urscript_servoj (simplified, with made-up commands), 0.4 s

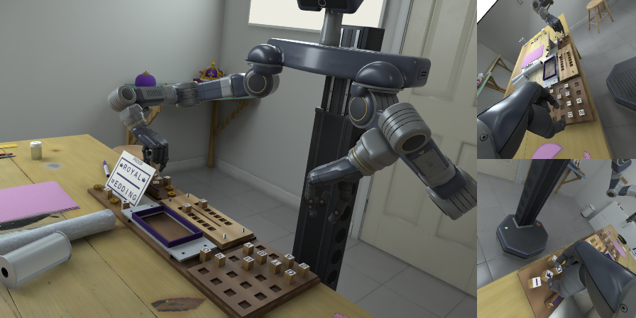R joints 63 73 -84 73 106 -104 -109, 415 -318 69, 0 0 -100, -54 84 0, 13, tips 15 27 124, 15 67 126, 6 43 74, -10 40 66, -21 39 60. L joints 74 67 -57 91 99 -103 -55, 415 330 185, 0 0 -100, -31 95 0, 13, tips 15 -27 124, 15 -66 125, 6 -43 74, -10 -40 66, -22 -39 60. Torso joints 487. Base. Camera 1062 742 530, -66 -69 -32, -74 66 10
right: servoj([1.0953, 1.2700, -1.4624, 1.2809, 1.8562, -1.8188, -1.8953])
right: rq_move(221)
right: set_thumb([0.015, 0.027, 0.124])
right: set_index([0.015, 0.067, 0.126])
right: set_middle([0.006, 0.043, 0.074])
right: set_ring([-0.010, 0.040, 0.066])
right: set_little([-0.021, 0.039, 0.060])
left: servoj([1.2837, 1.1728, -0.9898, 1.5907, 1.7301, -1.7959, -0.9616])
left: rq_move(221)
left: set_thumb([0.015, -0.027, 0.124])
left: set_index([0.015, -0.066, 0.125])
left: set_middle([0.006, -0.043, 0.074])
left: set_ring([-0.010, -0.040, 0.066])
left: set_little([-0.022, -0.039, 0.060])
set_torso([0.487])
set_base([0.000, 0.000, 0.0000])

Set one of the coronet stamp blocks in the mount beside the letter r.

right: servoj([1.0911, 1.2391, -1.4772, 1.2595, 1.8249, -1.8001, -1.9219])
right: rq_move(224)
right: set_thumb([0.015, 0.029, 0.124])
right: set_index([0.015, 0.064, 0.126])
right: set_middle([0.006, 0.044, 0.074])
left: set_index([0.015, -0.067, 0.125])
left: set_middle([0.006, -0.043, 0.075])
left: set_ring([-0.010, -0.040, 0.067])
left: set_little([-0.021, -0.039, 0.060])
set_base([0.000, 0.000, 0.0002])
